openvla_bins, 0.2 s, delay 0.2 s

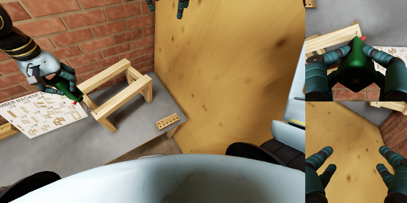R 45 -285 311, 23 13 96, -85 -46 26, 78, tips 19 -47 131, 19 47 131, -19 47 131, -19 -47 131. L -309 -52 379, 0 50 87, -89 39 -23, 17, tips 19 17 129, 19 -17 129, -19 -17 129, -19 17 129. Base. Camera 1596, 0 -51 -86

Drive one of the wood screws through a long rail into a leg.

128 128 128 128 128 128 177 128 128 128 128 128 128 128 128 128 128 128 128 128 129 131 128 128 128 4 128 128 128 128 128 128 128 128 128 128 128 128 128 128 128
